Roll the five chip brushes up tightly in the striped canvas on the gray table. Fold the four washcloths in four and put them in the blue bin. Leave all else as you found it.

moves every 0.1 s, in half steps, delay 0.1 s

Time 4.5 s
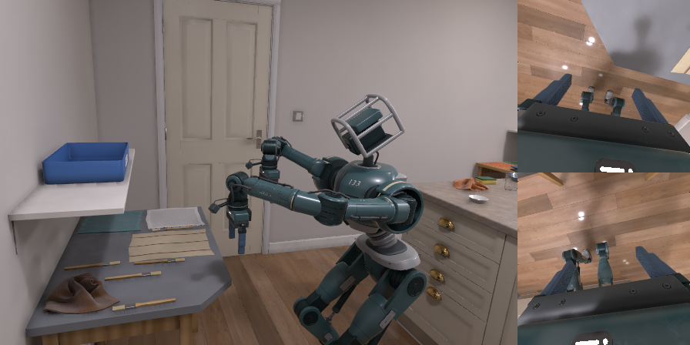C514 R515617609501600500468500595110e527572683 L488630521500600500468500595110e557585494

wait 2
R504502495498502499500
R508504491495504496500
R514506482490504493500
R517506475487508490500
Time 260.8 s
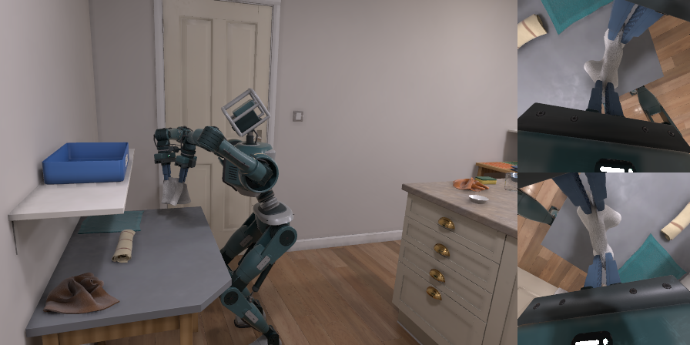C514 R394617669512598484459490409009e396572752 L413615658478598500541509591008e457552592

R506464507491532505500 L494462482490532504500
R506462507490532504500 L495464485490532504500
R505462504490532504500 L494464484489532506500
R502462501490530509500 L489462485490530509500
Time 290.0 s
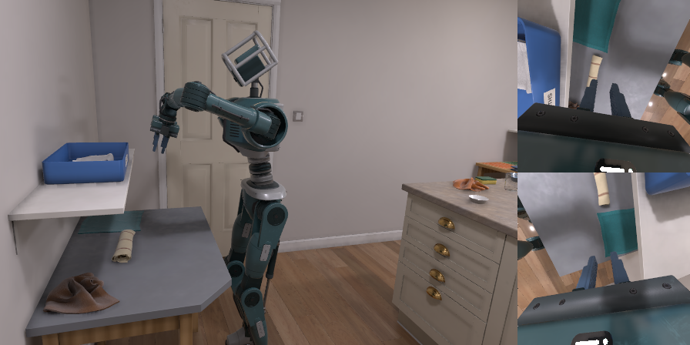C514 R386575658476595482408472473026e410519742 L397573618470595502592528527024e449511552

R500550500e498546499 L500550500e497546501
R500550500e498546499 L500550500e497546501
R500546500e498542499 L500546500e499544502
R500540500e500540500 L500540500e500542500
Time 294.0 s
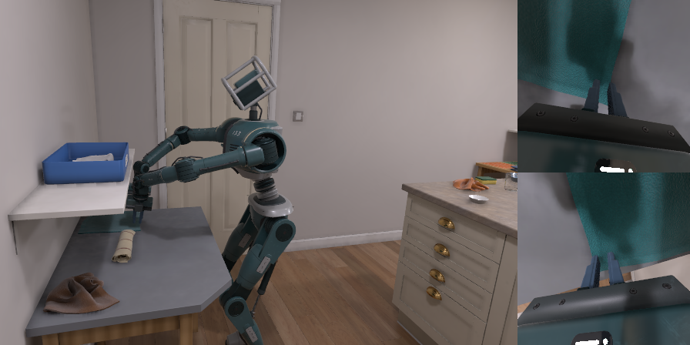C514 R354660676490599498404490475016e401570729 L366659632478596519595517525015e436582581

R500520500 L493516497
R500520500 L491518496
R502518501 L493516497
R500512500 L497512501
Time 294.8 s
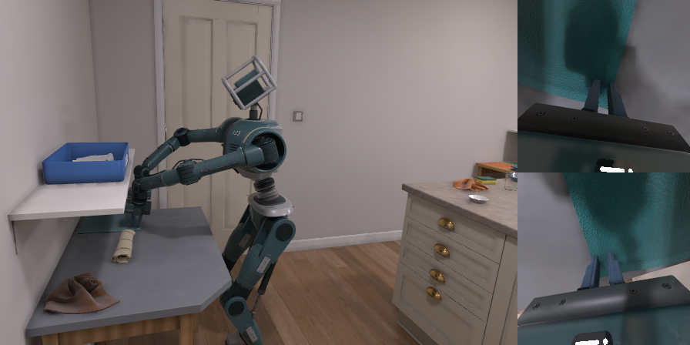C514 R354666676490599498404490475016e401572727 L364664631478596519595517525015e436585585

hold
hold
R511504505 L512506503
R525504508 L525506508
R538504512 L538504512e500486470
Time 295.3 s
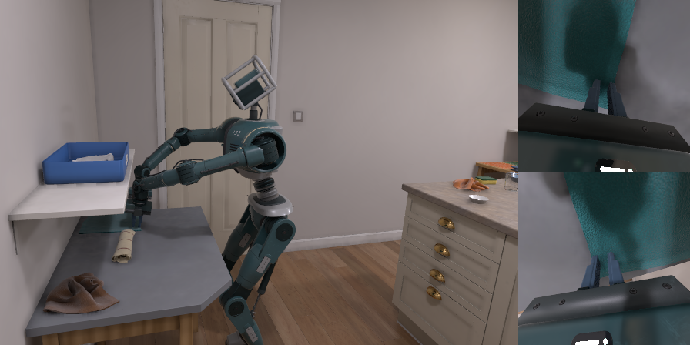C514 R356666676490599498404490475015e401572727 L366664632478596519595517525015e437585584

R546504515 L547504513500498500500e499482467
R547506518 L551506513e501486468
R549504517 L552504516e500486474
R551504517501498498500 L552506516
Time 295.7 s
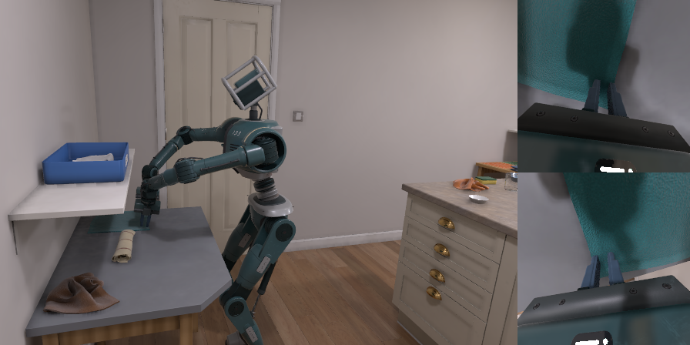C514 R365666679489599497404489475015e403570733 L375664635477596519595518525015e436582578

R551506517 L552504516
R549504517e513490525 L552504516
R549504517 L552504516501498498500
R549506517 L553504514
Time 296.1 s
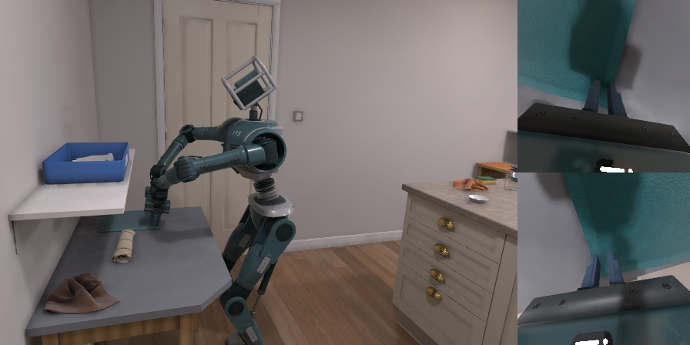C514 R375666682490599498404489474015e407569739 L386664638478596519595517526015e437579573

R551506517 L553504514
R553504518501498498500 L555504515498498499500
R556504517 L557504515e500492496
R557506515500498500500 L559504514500498500500e500494496
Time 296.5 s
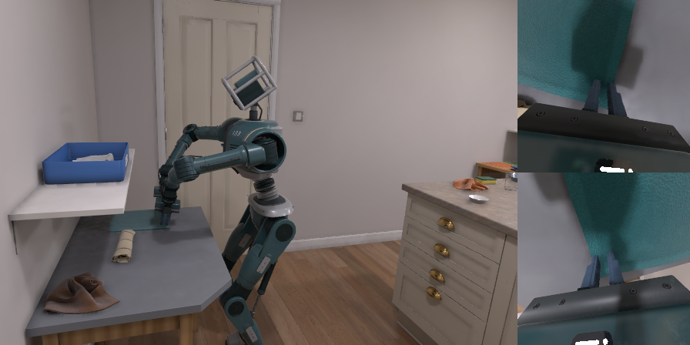C514 R385666685490599497404490473015e410568745 L397664641477596519595517527015e437578571

R557504515500498500500 L559504514500498500500e501500498
R557504515501498498500 L559504514e502500496
R557506515501498498500 L559504514501496498500
R557506515 L557504513
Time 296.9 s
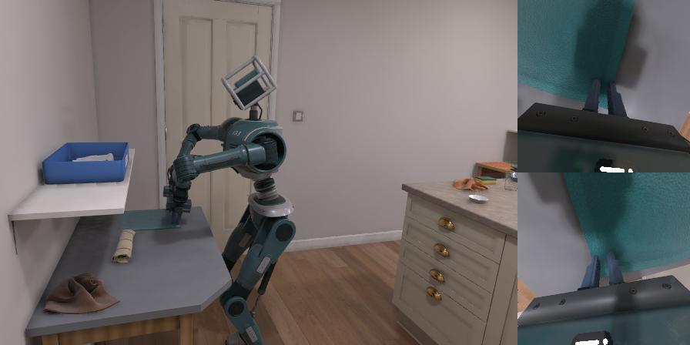C514 R396666688490599497405489472015e414568750 L409664644477596518594517528015e437577570

R554504516501498498500e526512526 L555502513
R536504513e521516518 L537504509
R517504507500498500504e512508512 L517502505498498499504
R501494503496498500500e512498512 L504494500492498494500
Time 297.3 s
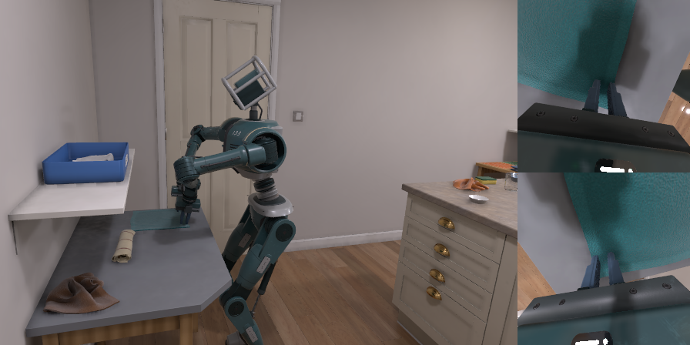C514 R405666690490599497405490471015e419570755 L417664646477596518594517529015e437578570

R494486504490498498503e519486521 L502486496485498489503
R489478506487500499500 L500480496482498486500
R483476504490500498508 L492478492482496486508
R459480494500500496500 L467482486488498486500
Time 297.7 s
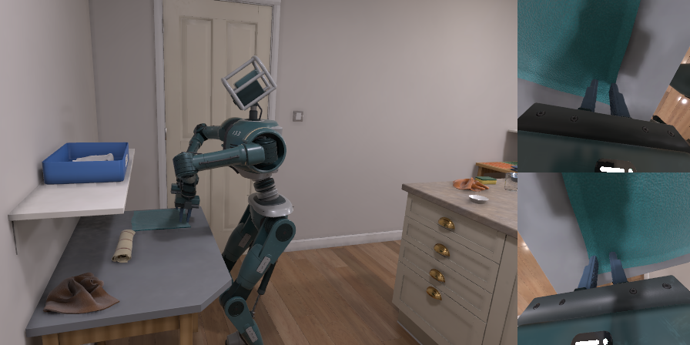C514 R404662691491599490405489471026e423569759 L418661646484598508595513530026e436575574

R435486485507500494508 L440486479493500486508
R422488478512500492500 L423490472494500484500
R424490479512500492500 L426490475495500487500
R436498482509500493500 L440500479498498490500
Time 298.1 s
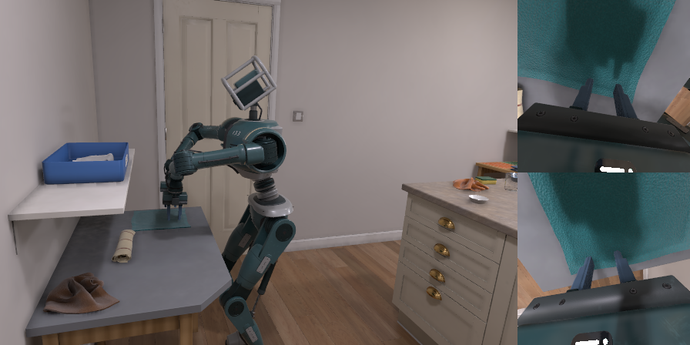C514 R390659688496600495405495470038e417567753 L405658641495600501595504530038e435574577

R449508487504500495504 L451510483499500493504e498508519
R457514488503500497500 L458514486498500495500
R461514490503500497500 L462512488499500497500
R475508494 L477510492
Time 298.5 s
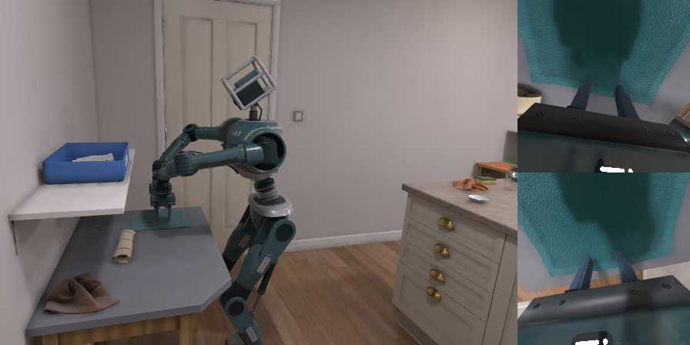C514 R379661685500600499405500470042e410568745 L394660638500600500595500530042e434576581

L491504496500500500500
R500500500
hold
R500502500
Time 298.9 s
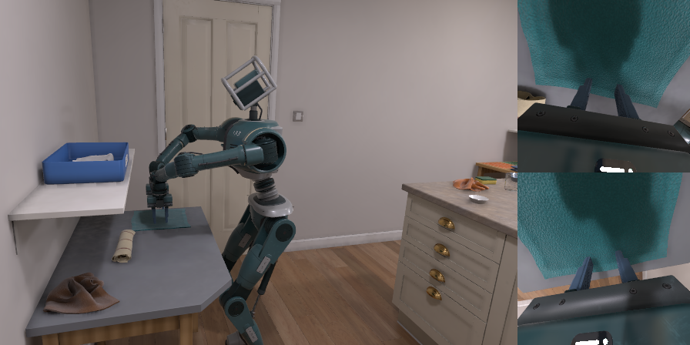C514 R377662684501600500405501470042e408569742 L392660637501600500595499530042e435577583

hold
Re497492497
R502502501
R500502500
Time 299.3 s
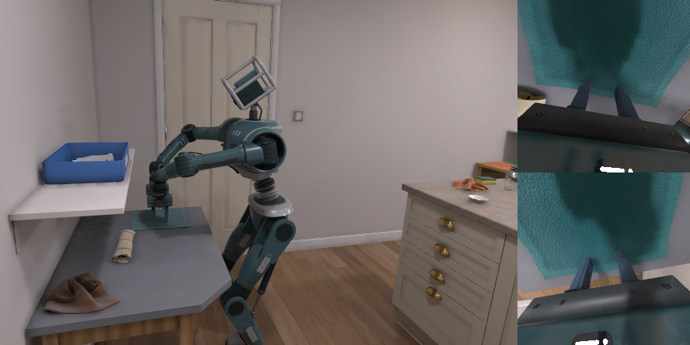C514 R377662684500600500405500470042e408568742 L392660637501600500595499530042e435577583

hold
hold
hold
R509512504500506500500 L498512499500506500500
R514524508500510500500 L498524499500510500500
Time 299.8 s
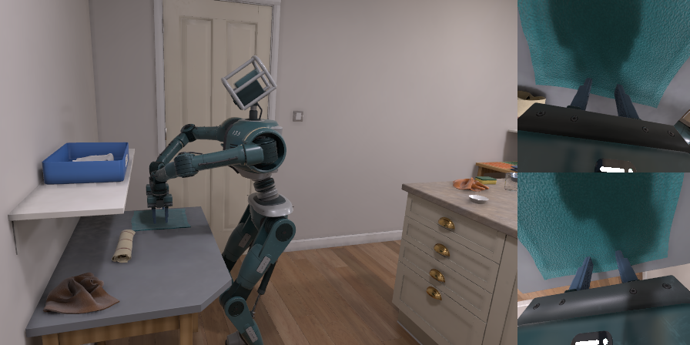C514 R377662684500600500404500471042e408568741 L392660637500600500595500530042e435577583

R512522507500508500500 L498522499500508500500
R504512502 L500512500
R500506500 L500510500
R500508500 L500508500
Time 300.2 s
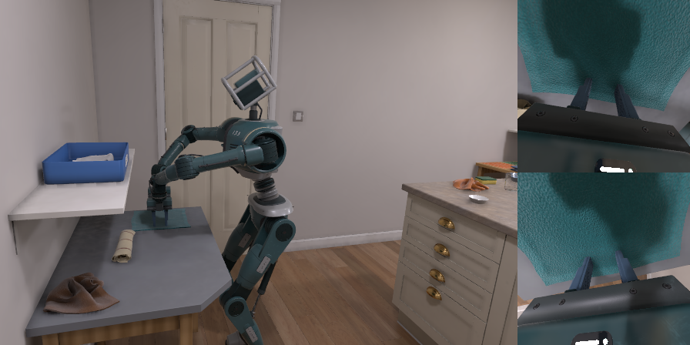C514 R379666685500600500403500475042e408570742 L392664637501600500597499525042e435580584

L500506500
hold
hold
R500506500500500500494 L500504500500500500494
hold
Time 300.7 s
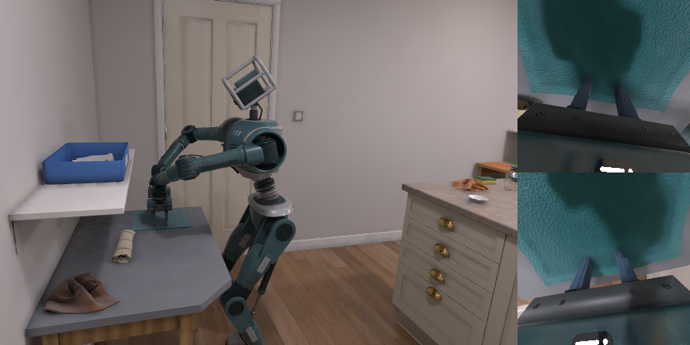C514 R379666685500600500403500475042e408570742 L392665637500600500597500525042e435580584

hold
hold
R500506500500500500495 L498504499500500500495
hold
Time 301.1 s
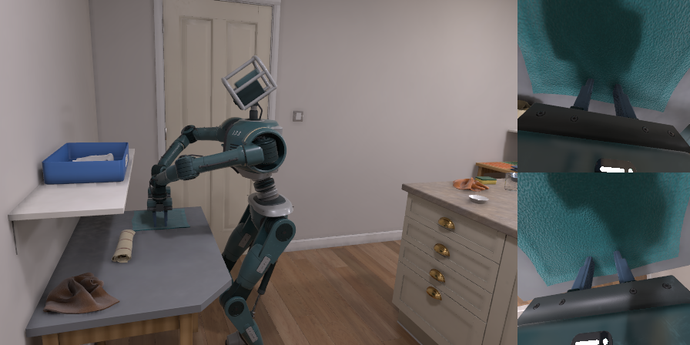C514 R379666685500600500403500475036e408570742 L392665637500600500597500525036e435580584

hold
hold
R501506503501500498494 L500504500501500498494
hold
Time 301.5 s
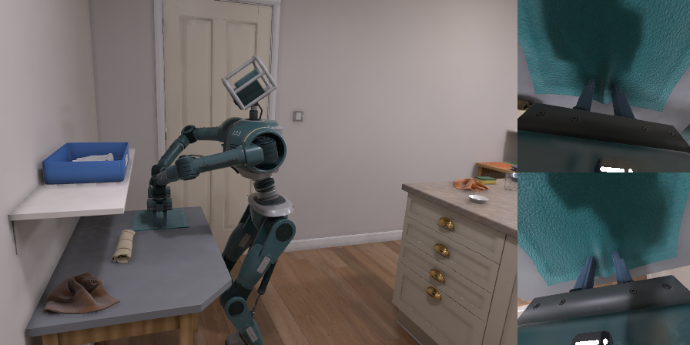C514 R379666685500600500403500475027e408570742 L392665637500600500597500525027e435580584

R499506502500500500500
hold
hold
R499506502500500500495 L501504498500500500496
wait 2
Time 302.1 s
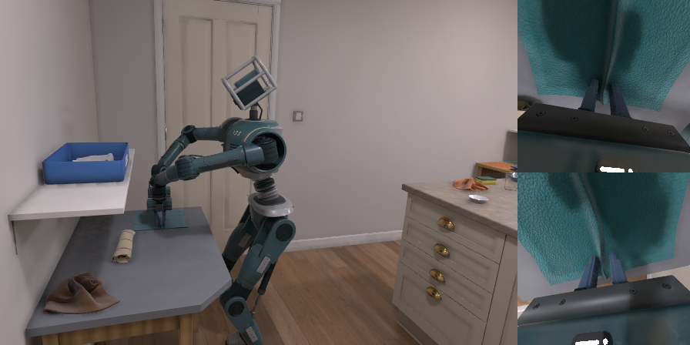C514 R379666685500600500403500475021e408570742 L392665637500600500597500525022e435580584

hold
R501506503500500500495 L501504498498500499494
hold
hold
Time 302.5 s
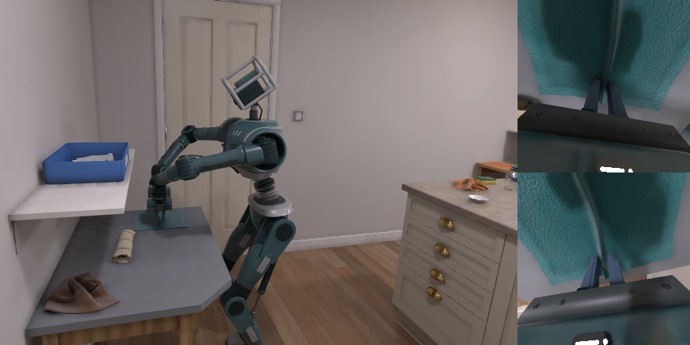C514 R379666685500600500403500475016e408570742 L392665637500600500597500525016e435580584

hold
R502506501501500498495 L500504500500500500495
hold
hold
R499506502500500500496 L500504500500500500496
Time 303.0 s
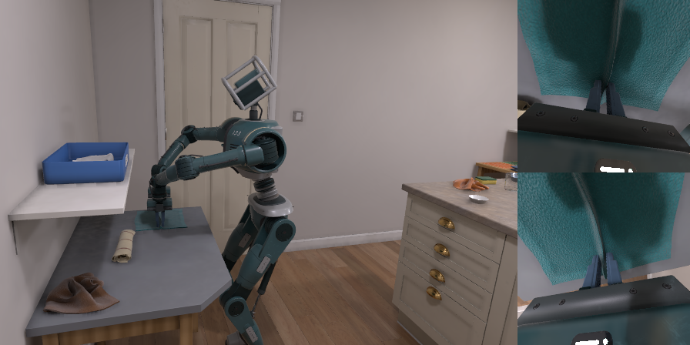C514 R379666685500600500403500475012e408570742 L392665637500600500597500525012e435580584

hold
R499504502500500500497 L499504497500500500497
hold
hold
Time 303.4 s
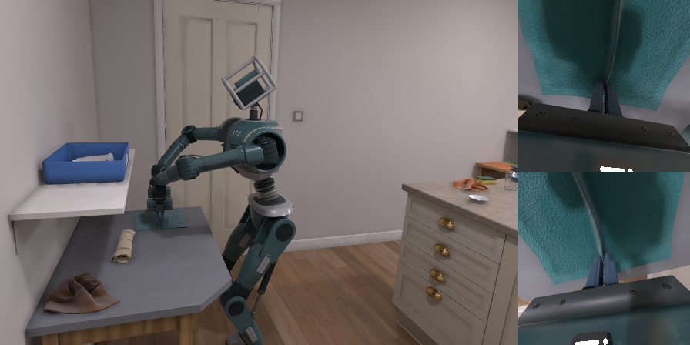C514 R379666685500600500403500475004e408570742 L392665637500600500597500525004e435580584

hold
L498502499
L498502499500498500504
R499500502 L501500498
R500490500 L501488498
R500478500 L499474497
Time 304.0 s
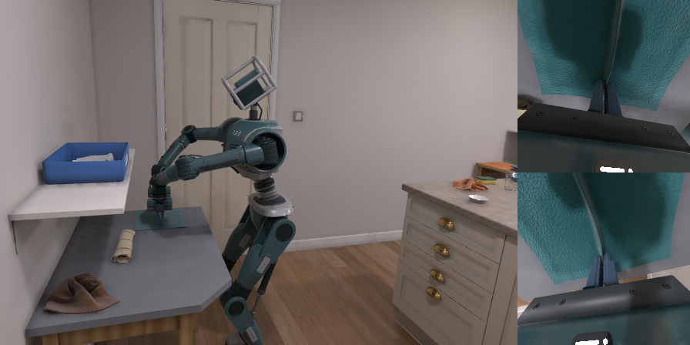C514 R379666685500600500403500475004e408570742 L392665637500600500597500525005e435580584

R500468500 L499466497
R500468500 L500468500
R502482501 L500480500
R500494500
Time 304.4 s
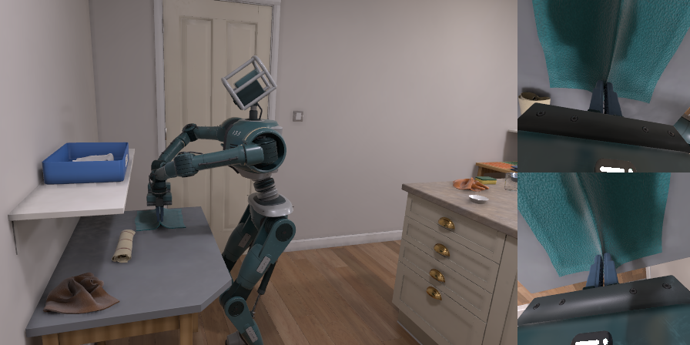C514 R379660685500600500403500475004e409568744 L392658637500600500597500525005e435577582

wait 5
L501502498
hold
hold
L500500500
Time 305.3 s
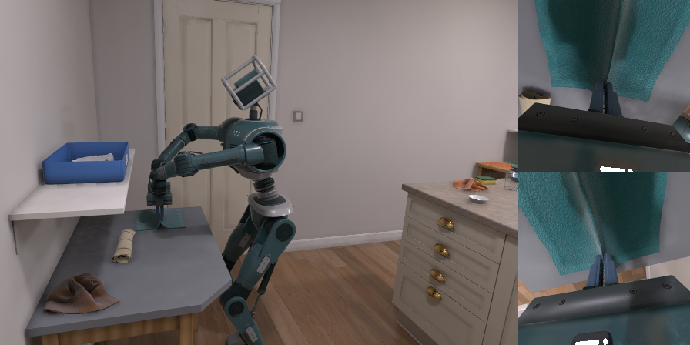C514 R379660685500600500403500475004e409567744 L392658636500600500597500526005e435576582

hold
R501484498501500503500 L501484498
R502458496500500504500 L502458494498500504500e495464487
R503438493499500508500 L501438492497500507500
R505432493498500510500e513472521 L503432493496502509500
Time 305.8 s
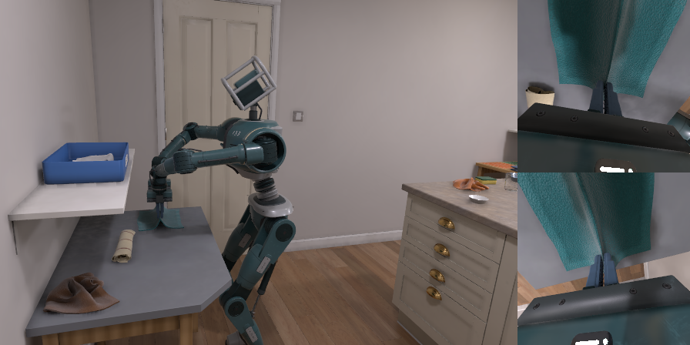C514 R379654685498600500403498476004e410566745 L392652636498600499597502526005e434573580

R504434484497498512500e513472516 L505434483497500512500
R506438470496498516500 L509438469495498517500
R509442458496498520500 L510442456493498521500
R511442455494498524500 L511444453492498523500
